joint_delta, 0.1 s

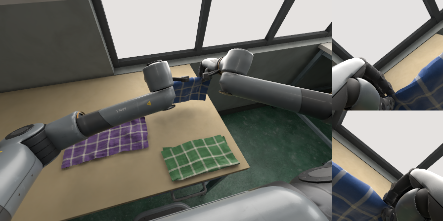R joints 20 81 -34 123 35 -51 61, 587 -307 915, 18 0 -98, 98 -1 18, 0, tips 16 45 120, 24 57 124, 6 57 124, -13 52 121. L joints 60 20 -67 98 15 -89 81, 589 -95 918, 19 0 -98, -98 1 -19, 0, tips 18 -46 120, 25 -59 125, 6 -57 124, -13 -53 121. Torso joints 604. Base. Head -14 52. Camera 122 -19 1352, 60 -15 -79, -24 -97 0

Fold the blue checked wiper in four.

R499500501501499500501500t503518492i499485494m500493497r500501500 L500500500501501499499500t502483492i499516494m500505498r500500500 B500500500 E500500
